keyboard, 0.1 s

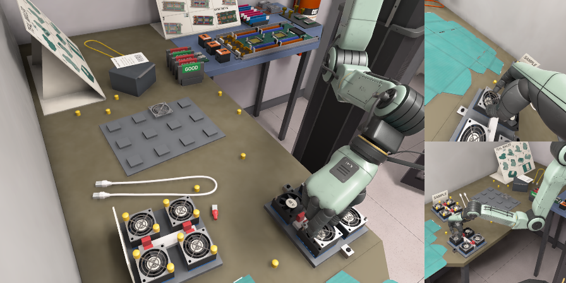R 254 517 312, 3 100 -4, -86 1 -50, 23, tips 19 26 149, 20 83 150, 8 54 76, -13 51 68. Base. Camera 594, 4 69 73, 100 -5 0

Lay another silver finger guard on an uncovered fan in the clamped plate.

> f2 w1 x15
